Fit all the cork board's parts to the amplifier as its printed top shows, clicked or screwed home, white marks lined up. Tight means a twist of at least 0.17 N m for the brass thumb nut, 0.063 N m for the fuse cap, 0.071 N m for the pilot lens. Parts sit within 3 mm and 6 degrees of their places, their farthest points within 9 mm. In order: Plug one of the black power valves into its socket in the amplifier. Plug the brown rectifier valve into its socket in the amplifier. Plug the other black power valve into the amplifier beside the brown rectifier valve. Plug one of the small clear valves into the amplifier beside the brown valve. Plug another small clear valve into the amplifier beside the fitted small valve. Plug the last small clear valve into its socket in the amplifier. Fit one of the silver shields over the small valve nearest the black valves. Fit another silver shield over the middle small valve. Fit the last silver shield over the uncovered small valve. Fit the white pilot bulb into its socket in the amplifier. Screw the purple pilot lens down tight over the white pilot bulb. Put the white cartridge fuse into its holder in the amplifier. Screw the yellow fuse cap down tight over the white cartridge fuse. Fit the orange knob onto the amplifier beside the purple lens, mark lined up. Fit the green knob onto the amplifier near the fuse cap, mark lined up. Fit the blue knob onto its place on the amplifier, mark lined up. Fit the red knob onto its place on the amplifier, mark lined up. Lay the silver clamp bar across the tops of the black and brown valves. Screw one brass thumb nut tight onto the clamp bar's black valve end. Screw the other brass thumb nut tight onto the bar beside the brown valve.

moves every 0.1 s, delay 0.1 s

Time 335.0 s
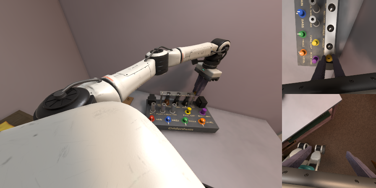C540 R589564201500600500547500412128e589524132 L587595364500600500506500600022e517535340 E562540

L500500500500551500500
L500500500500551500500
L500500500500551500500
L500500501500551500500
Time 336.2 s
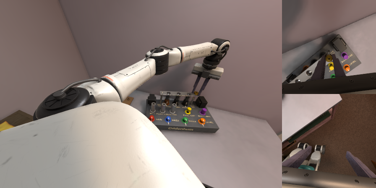C540 R589564201500600500547500412128e589524132 L587595364500600500570500428024e516535340 E562540

L500500500500511500500
hold
hold
L500500500500500500510
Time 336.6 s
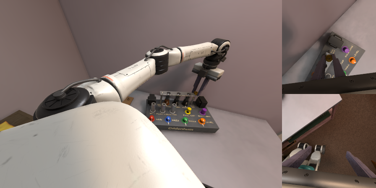C540 R589564201500600500547500412128e589524131 L587595364500600500555500417023e516535340 E562540

L500500500500500500508
hold
hold
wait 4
L500500500500489500500
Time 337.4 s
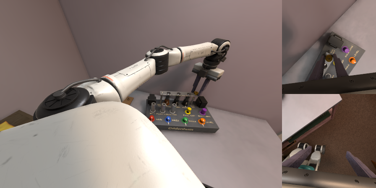C540 R589564201500600500547500412128e589524131 L587595364500600500555500417031e517535340 E562540

L500500500500470500500
L500500500500456500500
L500500500500452500500
L500500500500452500500
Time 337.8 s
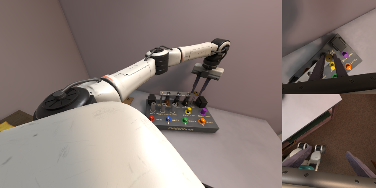C540 R589564201500600500547500412128e589524131 L587595364500600500588500452031e516535340 E562540

L500500500500452500500
L500500500500452500500
L500500500500452500500
L500500500500452500500
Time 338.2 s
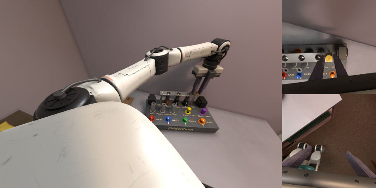C540 R589564201500600500547500412128e589524131 L587595364500600500599500514031e516535340 E562540

L500500500500452500500
L500500500500452500500
L500500500500452500500
L500500500500452500500
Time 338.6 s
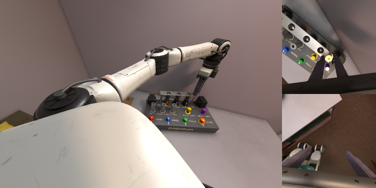C540 R589564201500600500547500412128e589524132 L587595364500600500557500582031e517535340 E562540

L500500500500452500500
L500500500500452500500
L500500500500452500500
L500500500500462500469
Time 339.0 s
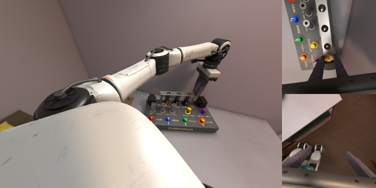C540 R589564201500600500547500412128e589524132 L587595364500600500487500599031e517535339 E562540

L500500500500479499500
hold
L499500500500499500500
hold
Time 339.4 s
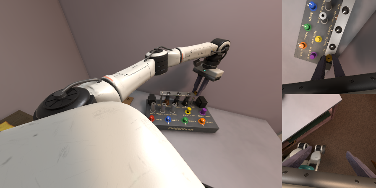C540 R589564201500600500547500412128e589524131 L587595364500600500460500592022e516535340 E562540

hold
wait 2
L500500500500507500500
L500501500500517500500
L500501500500529500500
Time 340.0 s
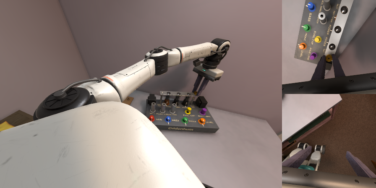C540 R589564201500600500547500412128e589524132 L587595364500600500466500594023e516535340 E562540

L500501500500537500500
L500500500500540500500
L500500500500541500500
L500500500500541500500
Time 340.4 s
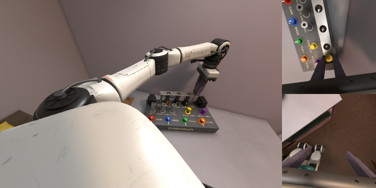C540 R589564201500600500547500412128e589524131 L587595364500600500527500596023e516535340 E562540

L500500500500537500500
L500500500500524500500
hold
hold
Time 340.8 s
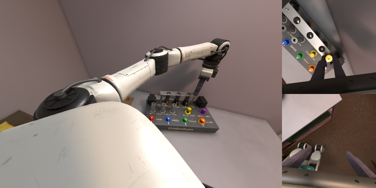C540 R589564201500600500547500412128e589524132 L587595364500600500558500581024e516535340 E562540

hold
L500500500500501500510
L500500500500501500509
hold
hold
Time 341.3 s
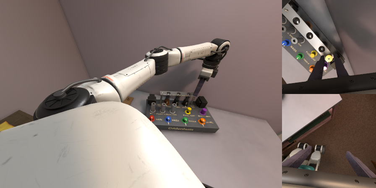C540 R589564201500600500547500412128e589524131 L587595364500600500559500581033e516535340 E562540

hold
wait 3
L500493500
L500484500500499500505
L500474500500497500500
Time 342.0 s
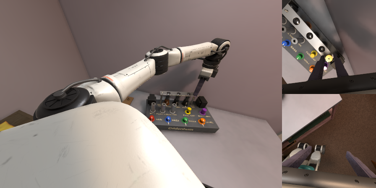C540 R589564201500600500547500412128e589524131 L587593364500600500559500581033e517534339 E562540

L499468500500495500500
L491472502500495500500
L482481504500494500500
L467492508500492500500
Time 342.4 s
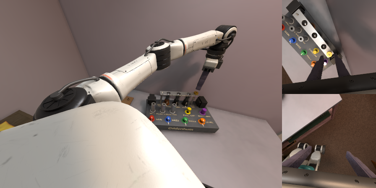C540 R589564201500600500547500412128e589524132 L584581365500600500553500585038e513528342 E562540

L454501509500490500500
L448507510500488500500
L447510510499487501500
L447511510499487501500
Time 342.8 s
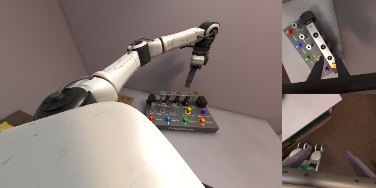C540 R589564201500600500547500412128e589524131 L565581368501600501539499592038e490532353 E562540

L446512511499486501500
L446511511499485500500
L447511510499485500500
L447511510499484501500
